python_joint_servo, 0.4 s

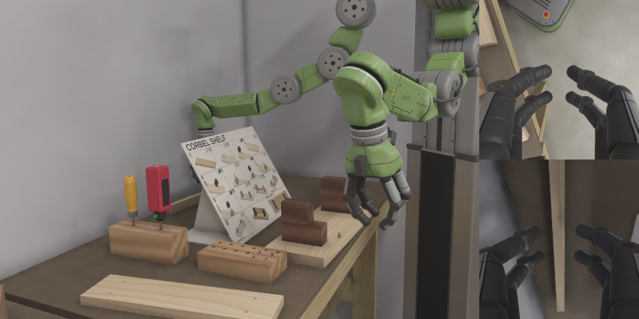R joints 37 22 31 33 148 104 -21, 496 -508 72, -1 1 -100, -66 75 1, 39, tips 18 -28 147, 18 27 147, -18 27 147, -18 -27 147. L joints 30 -18 68 53 105 165 14, 376 368 168, -23 -13 -97, -50 87 0, 17, tips 19 16 147, 18 -17 147, -18 -16 146, -18 17 146. Torso joints 831. Base. Camera 838 1049 420, -28 -94 -17, -96 29 -4
right.servo_j([0.643, 0.379, 0.533, 0.578, 2.579, 1.808, -0.359])
right.gripper.move(0.039)
right.move_thumb(0.018, -0.028, 0.147)
right.move_index(0.018, 0.027, 0.147)
right.move_middle(-0.018, 0.027, 0.147)
right.move_ring(-0.018, -0.027, 0.147)
left.servo_j([0.527, -0.317, 1.189, 0.931, 1.825, 2.880, 0.253])
left.gripper.move(0.017)
left.move_thumb(0.019, 0.016, 0.147)
left.move_index(0.018, -0.017, 0.147)
left.move_middle(-0.018, -0.016, 0.146)
left.move_ring(-0.018, 0.017, 0.146)
torso.move(0.831)
base.move(0.000, 0.000, 0.000)

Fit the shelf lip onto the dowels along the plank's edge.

right.servo_j([0.640, 0.375, 0.527, 0.585, 2.585, 1.794, -0.347])
right.move_thumb(0.018, -0.027, 0.146)
right.move_ring(-0.018, -0.028, 0.147)
left.servo_j([0.526, -0.316, 1.188, 0.930, 1.824, 2.881, 0.254])
left.gripper.move(0.016)
left.move_thumb(0.019, 0.015, 0.146)
